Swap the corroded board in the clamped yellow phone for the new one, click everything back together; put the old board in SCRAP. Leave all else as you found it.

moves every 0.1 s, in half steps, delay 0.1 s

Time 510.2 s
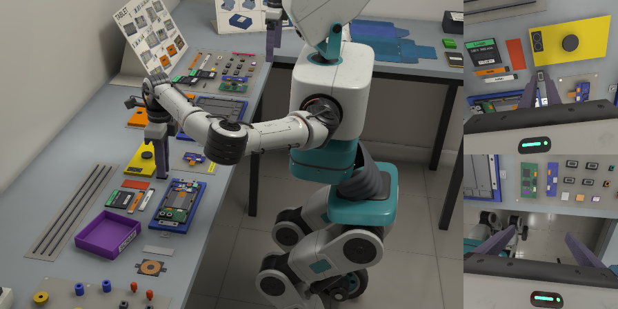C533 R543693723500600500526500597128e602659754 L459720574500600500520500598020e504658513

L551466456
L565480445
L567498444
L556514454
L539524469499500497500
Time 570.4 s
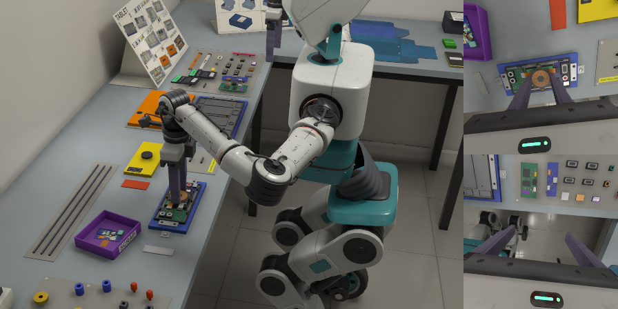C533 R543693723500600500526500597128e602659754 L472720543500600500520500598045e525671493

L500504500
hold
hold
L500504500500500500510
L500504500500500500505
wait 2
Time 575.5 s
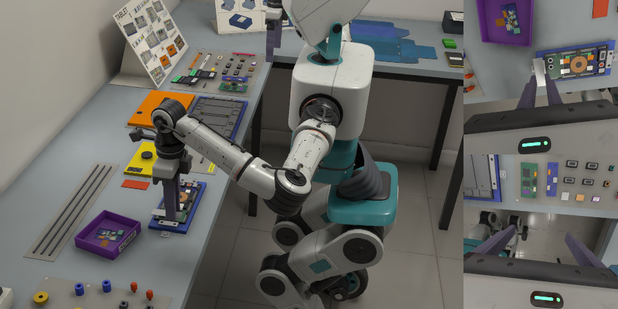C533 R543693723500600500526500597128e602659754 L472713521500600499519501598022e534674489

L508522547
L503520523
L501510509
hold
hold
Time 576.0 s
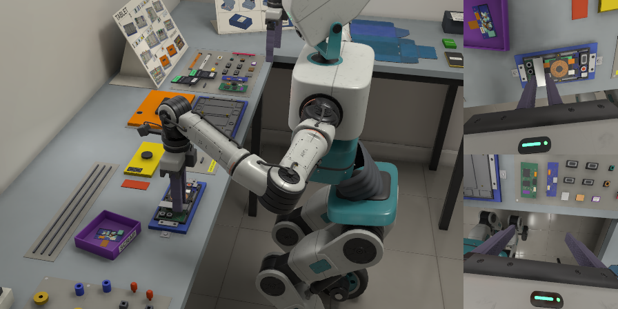C533 R543693723500600500526500597128e602659754 L474717530500600500520500598022e532674490

hold
hold
L501506498
L501512498
L500516500
L500518500
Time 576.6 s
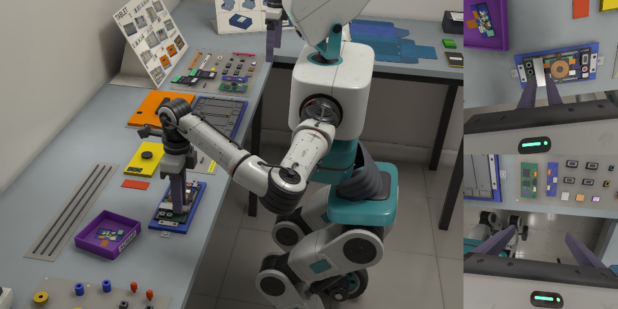C533 R543693723500600500526500597128e602659754 L474719530500600500520500598022e533674490

L500520500
L500526500500500500500
hold
hold
L500512500501500498507
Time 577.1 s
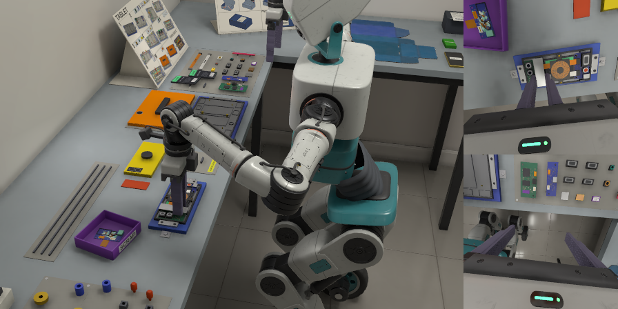C533 R543693723500600500526500597128e602659754 L474720530499600500520500598022e534674489

L500500500
L500498500
L500498500
hold
hold
hold
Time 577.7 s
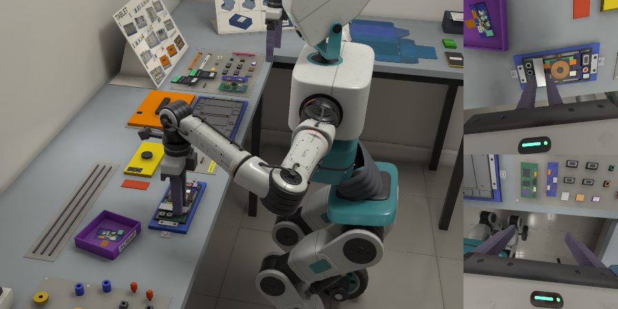C533 R543693723500600500526500597128e602659754 L474720530499600500520500598022e534674489

hold
L500490500500500500490
L500484500
L500488500
hold
hold
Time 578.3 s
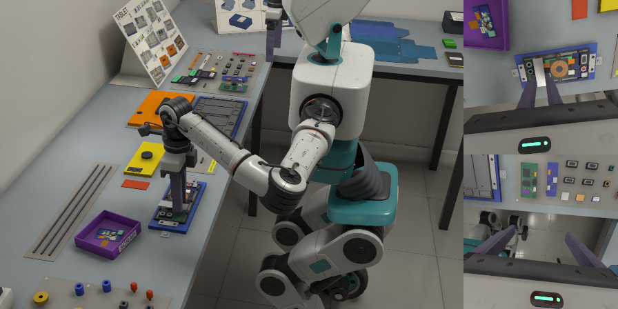C533 R543693723500600500526500597128e602659754 L474717530499600500520500598022e533674490

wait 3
L500506500
L500512500
L500520500
L503524499
L500526500
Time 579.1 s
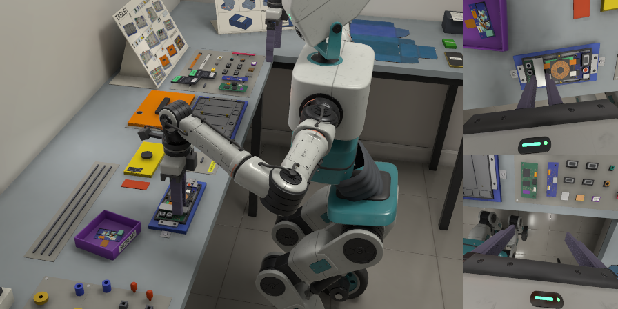C533 R543693723500600500526500597128e602659754 L474720530499600500520500598022e534674489

L500534500
hold
L503536499
hold
hold
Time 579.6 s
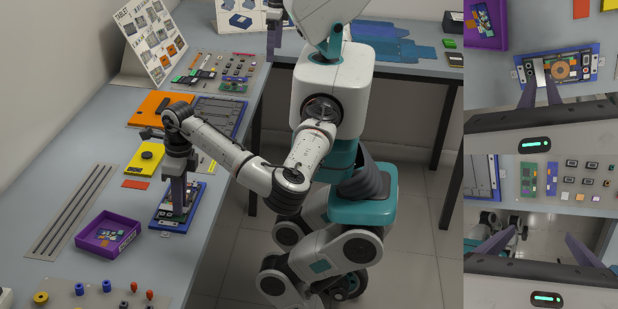C533 R543693723500600500526500597128e603659754 L474720530498600501520500598022e535674489

L501516498498500495507
L500500500
L500498500499500497500
L502498501
hold
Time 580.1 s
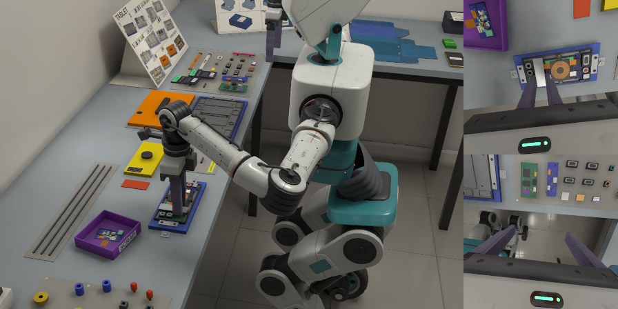C533 R543693723500600500526500597128e602659754 L474720530500600500520500598022e533674490

hold
hold
L500500500
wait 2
L500502500
hold
L500502500
L500502500
hold
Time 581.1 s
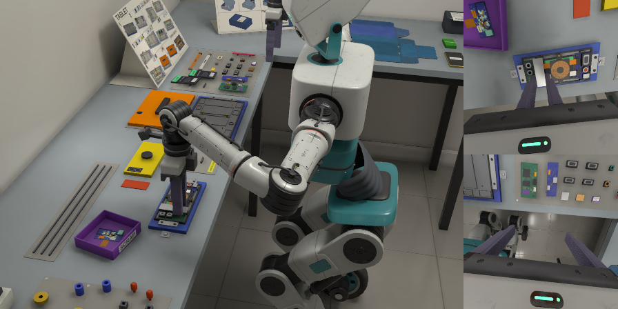C533 R543693723500600500526500597128e602659754 L474720530500600500520500598022e533674489

hold
L500502500500500500510
L500502500500500500505
hold
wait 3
L500496500
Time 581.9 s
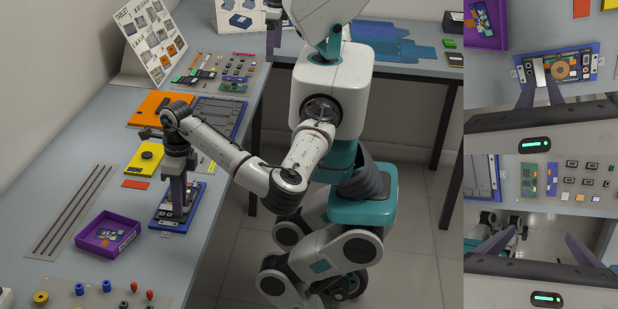C533 R543693723500600500526500597128e602659754 L474720530500600500520500598027e534674489

L500486500
L500484500
hold
L498498499
hold
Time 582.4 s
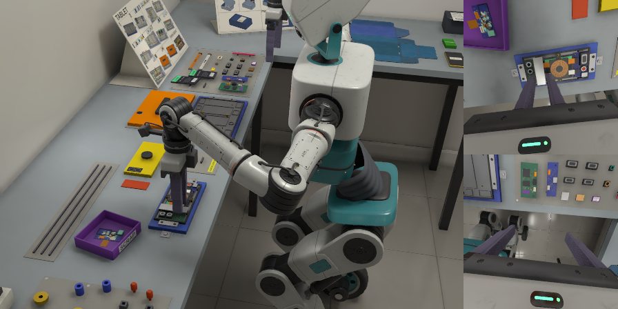C533 R543693723500600500526500597128e602659754 L474718530500600500520500598027e533674490

hold
L486500503500500500473
L474500506
L479502504
hold
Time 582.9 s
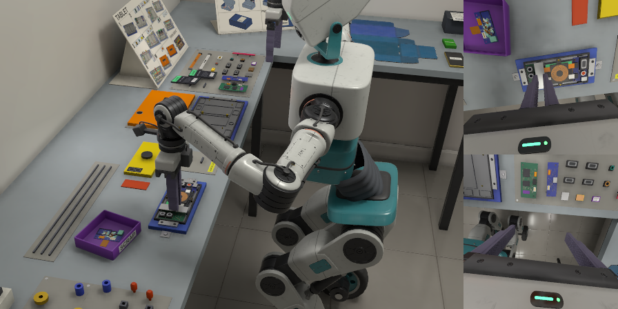C533 R543693723500600500526500597128e602659754 L470718531500600500520500598000e530674491

L500500500
hold
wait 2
L500504500
L500510500
L500516500
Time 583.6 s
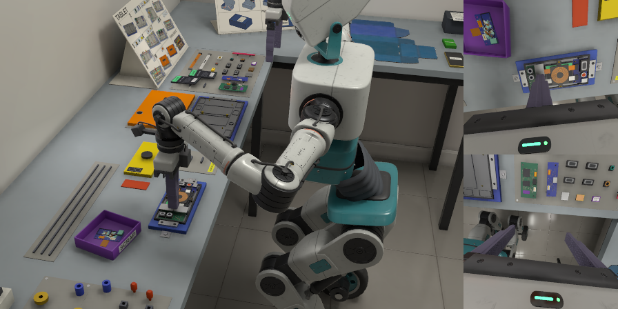C533 R543693723500600500526500597128e602659754 L470719531500600500520500598000e530674491

L500520500
L500526500
L500532500
L500534500
hold
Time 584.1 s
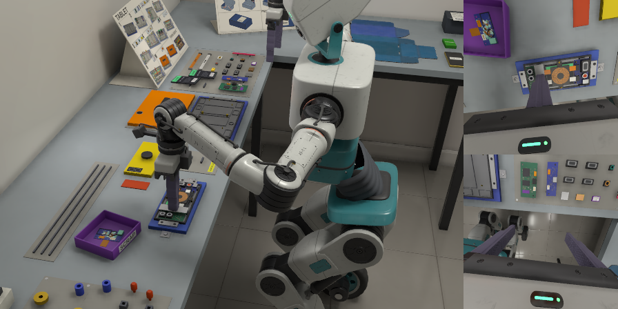C533 R543693723500600500526500597128e602659754 L470719531499600500520501598000e530674491

hold
L500522500
L500510500
L500500500
L500490500
L500488500
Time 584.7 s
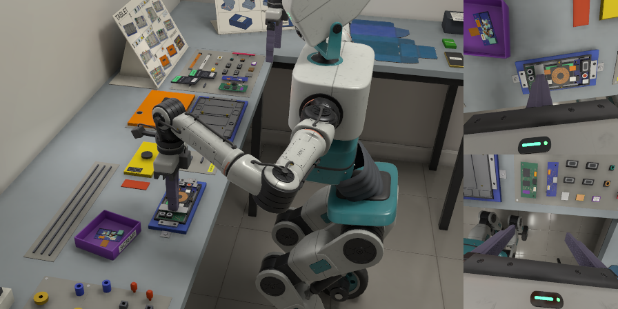C533 R543693723500600500526500597128e602659754 L470719531500600500520500598000e529674491

hold
hold
hold
L491490511500500500540
L479480524
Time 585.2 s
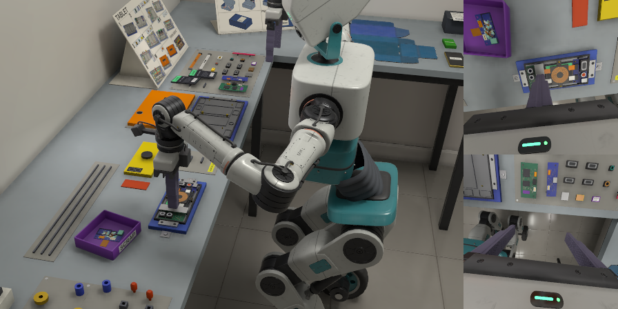C533 R543693723500600500526500597128e602659754 L469717531500600500520500598000e528673492

L462482545
L446490562e433482539
L435496570e428482548
L434498574e426484556
L433502576e431486560
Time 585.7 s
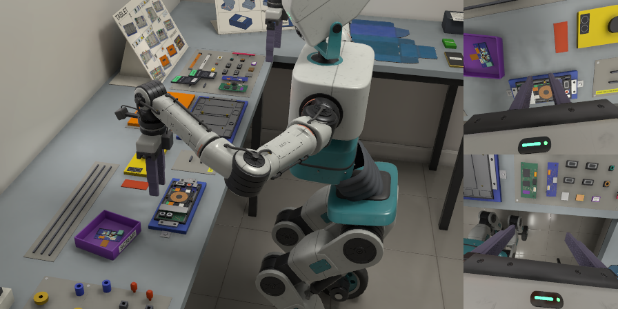C533 R543693723500600500526500597128e602659754 L455714548500600500520500598040e511669503

L434506574
L439518568
L449532559
L467538536
L485536515
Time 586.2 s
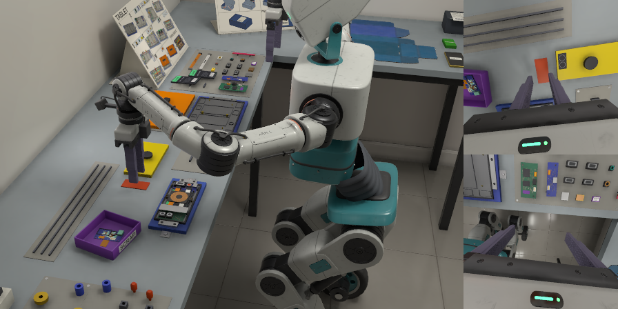C533 R543693723500600500526500597128e602659754 L441720564501600500520500598040e497669518

L497522503
hold
hold
L500500500
hold
L500504500
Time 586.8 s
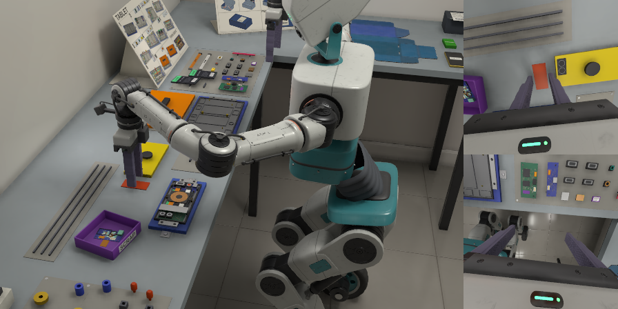C533 R543693723500600500526500597128e602659754 L440723565500600500520500598040e497670518

L501510498
L501516498
L500516500
L500512500
L500506500
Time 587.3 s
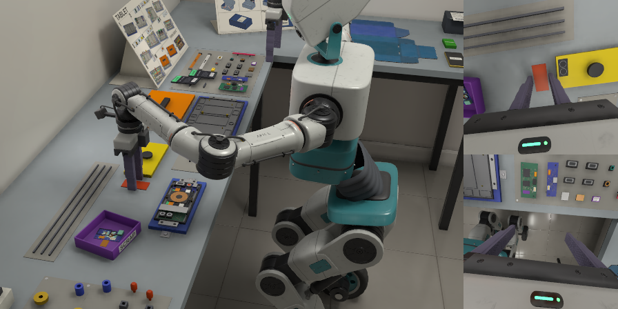C533 R543693723500600500526500597128e602659754 L440726565500600500520500598040e497672517

hold
hold
L500500500500500500484
hold
hold
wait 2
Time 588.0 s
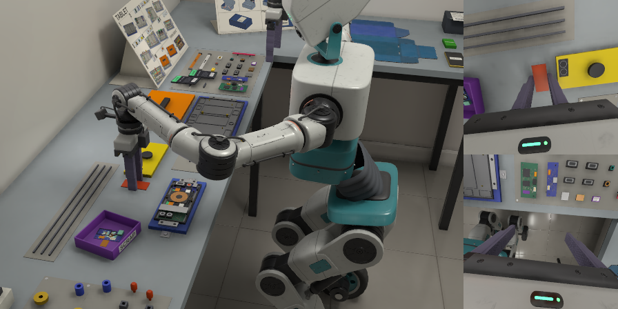C533 R543693723500600500526500597128e602659754 L440726565500600500520500598034e497672517

hold
L500498500
L500490500
L504474500
L510456498
L531448494
L560452486
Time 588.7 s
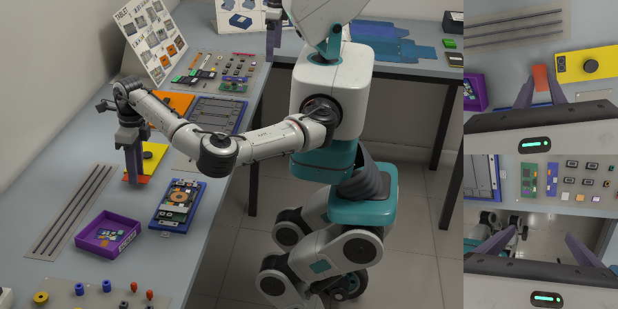C533 R543693723500600500526500597128e602659754 L443718564500600500520500598034e498669516

L584464481e543490451
L596484478e551494446
L599500477
L596510478
L579516482
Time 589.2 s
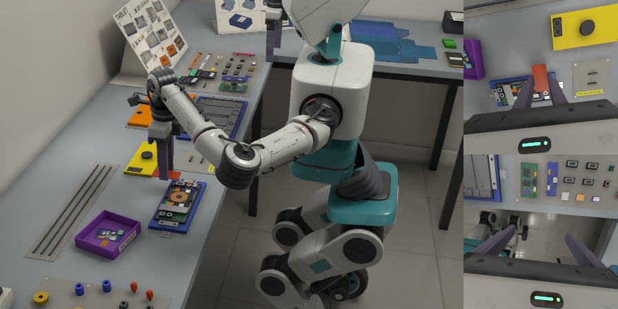C533 R543693723500600500526500597128e602659754 L468714558499600500520500598034e512669502

L552522490
L526520496
L510512498
hold
hold
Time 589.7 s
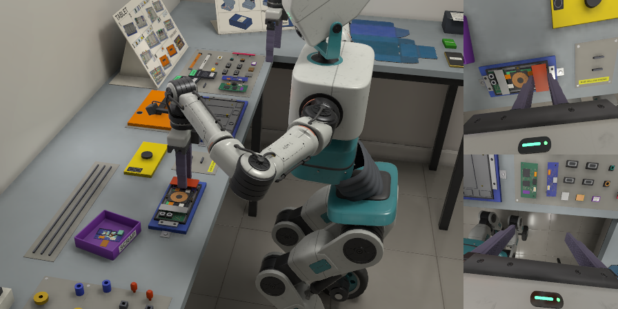C533 R543693723500600500526500597128e602659754 L475717556500600500520500598034e517671498

hold
L500506500
L500510500
L500516500
L500518500
L500520500
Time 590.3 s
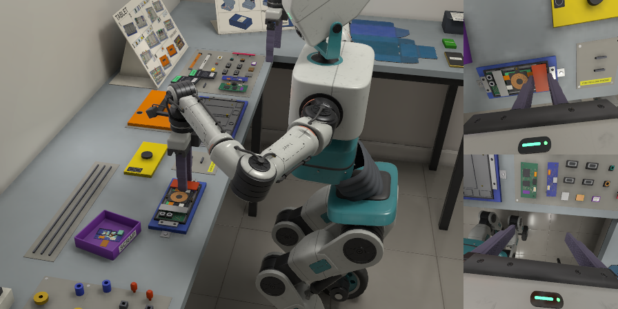C533 R543693723500600500526500597128e602659754 L475720556500600500520500598034e518672497

L500526500
L500528500
hold
hold
L500512500501500498506
L500500500
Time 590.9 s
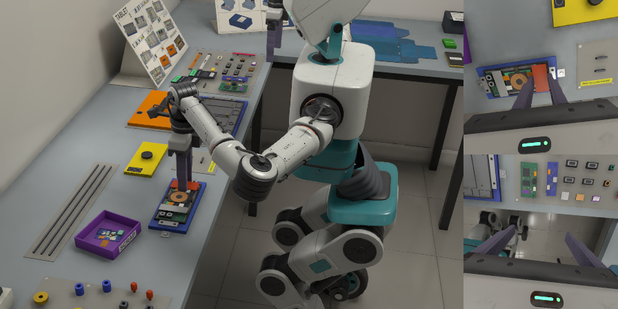C533 R543693723500600500526500597128e603659754 L475720556499600500520500598034e518672497

L500498500
hold
hold
hold
hold
hold
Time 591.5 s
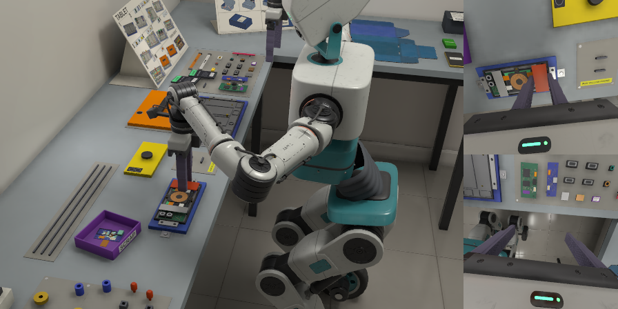C533 R543693723500600500526500597128e602659754 L475720556499600500520500598034e518672497

L500496500501500498510
L500496500501500498504
L500498500
L500494500
L492486508
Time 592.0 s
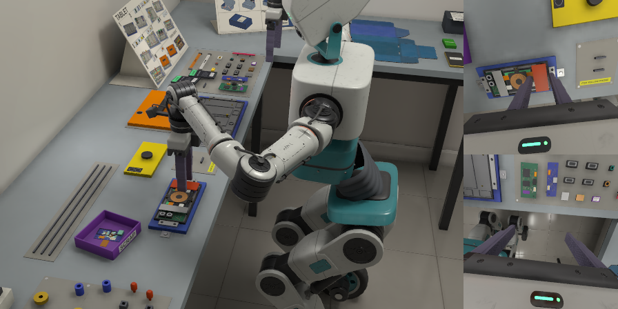C533 R543693723500600500526500597128e602659754 L475719556500600500520499598044e518672498

L483476521
L468476541
L450484561
L440492575e434480563
L439498578499500502500
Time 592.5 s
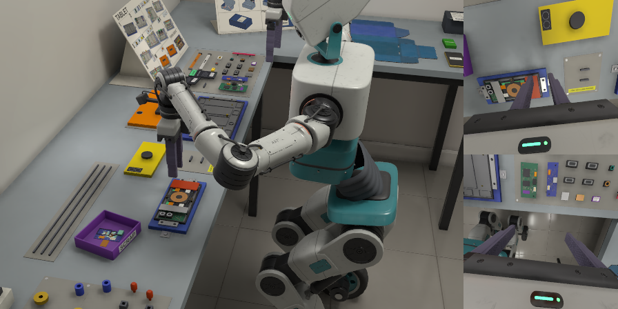C533 R543693723500600500526500597128e602659754 L465714569501600500520500598038e504668509

L437498578
L437500578
L438504576
L441508573
L454512559
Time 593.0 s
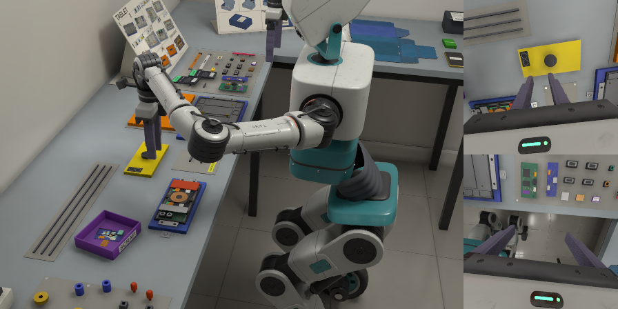C533 R543693723500600500526500597128e602659754 L450714588501600500520500598038e492666526

L468518539
L483518519
L493510506
hold
hold
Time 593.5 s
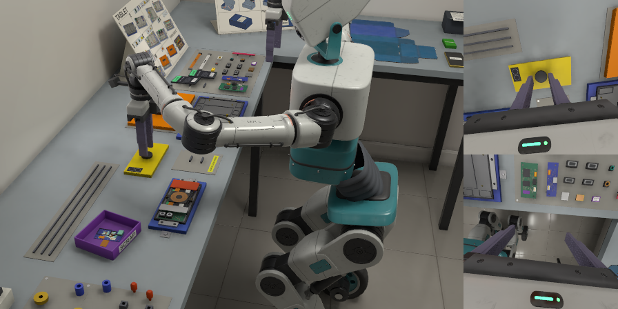C533 R543693723500600500526500597128e602659754 L444718596500600500520500598038e488667537

L500506500
L499514502
L501526503
L502534501
L501524498
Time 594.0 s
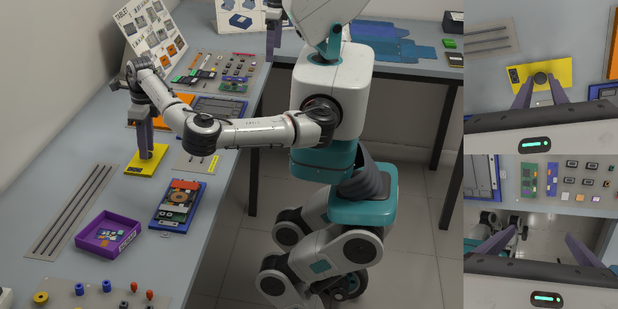C533 R543693723500600500526500597128e602659754 L444722596500600500520500598038e488668536

hold
hold
L498502499500500500484
hold
hold
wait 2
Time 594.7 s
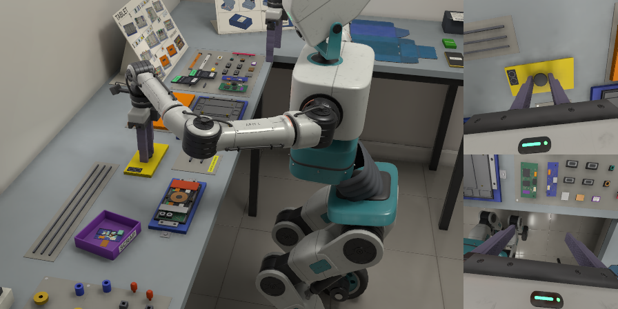C533 R543693723500600500526500597128e602659754 L444723596500600500520500598032e488670536

hold
L500498500
L500492500
L502476496e503480497
L507454490e504472495
L516446468
L532454440
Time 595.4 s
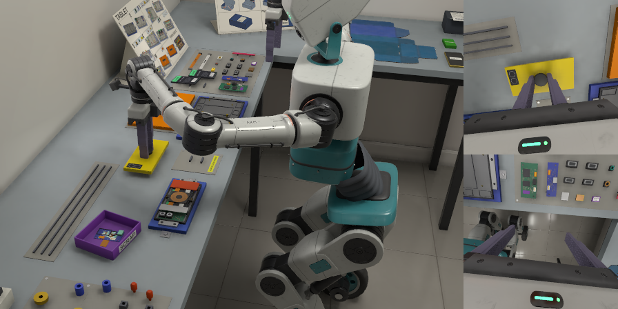C533 R543693723500600500526500597128e602659754 L445718595499600500520500598032e488666535

L543468418
L550484408499500497500
L549496405
L549500405
L551500404
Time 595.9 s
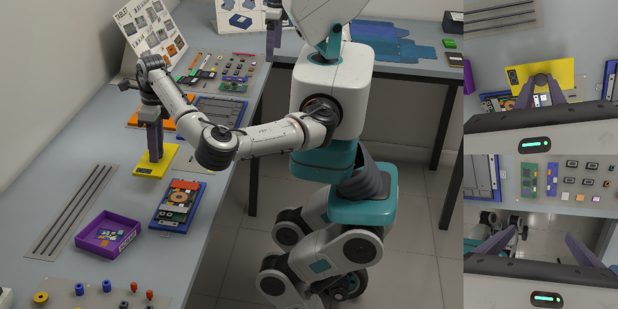C533 R543693723500600500526500597128e602659754 L457711571499600500520500598032e502667512

L551500404
L551504406
L548508412
L539516429
L523524456
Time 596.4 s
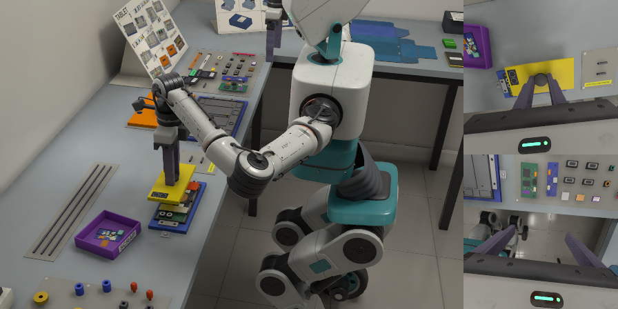C533 R543693723500600500526500597128e602659754 L470712546499600500520500598032e521672495

L512522477
hold
hold
hold
L497504501
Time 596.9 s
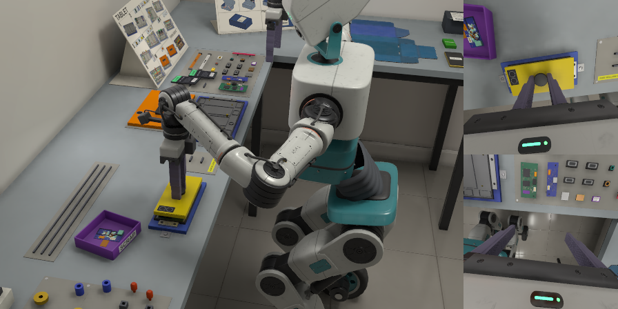C533 R543693723500600500526500597128e602659754 L472716542500600500520500598032e525672493

L498508499
L498512499
L500516500
L500518500
L500518500
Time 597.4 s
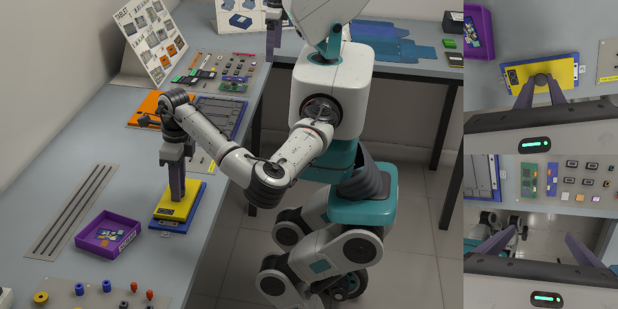C533 R543693723500600500526500597128e602659754 L472718542500600500520500598032e525673493

L500526500
L500532500
hold
L500532500
hold
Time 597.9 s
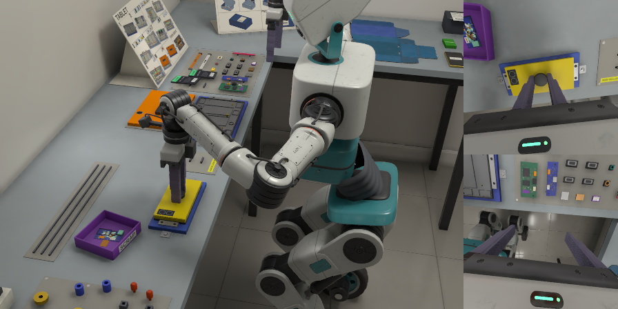C533 R543693723500600500526500597128e603659754 L472719542499600500520500598032e525673493

hold
L500514500
L500500500
L500498500
hold
hold
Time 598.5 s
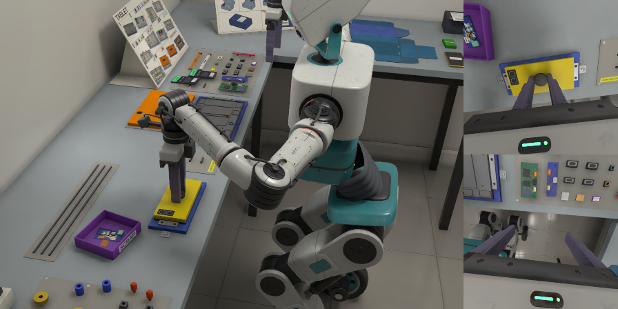C533 R543693723500600500526500597128e602659754 L472719542500600500520500598032e525673493

hold
L500496500500500500518
hold
hold
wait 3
L500500500
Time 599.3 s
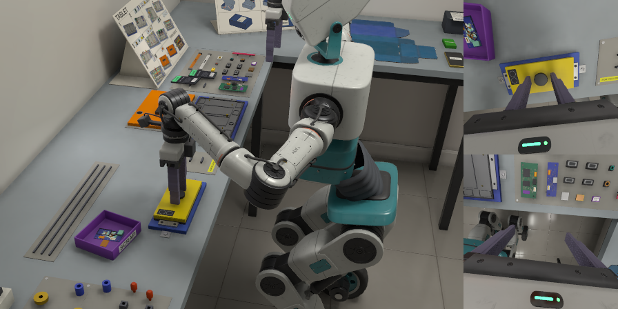C533 R543693723500600500526500597128e602659754 L472718542500600500520500598050e525673493

L500490500
L500474500
L501448503
L507426505e485478511
L515428511e490468509
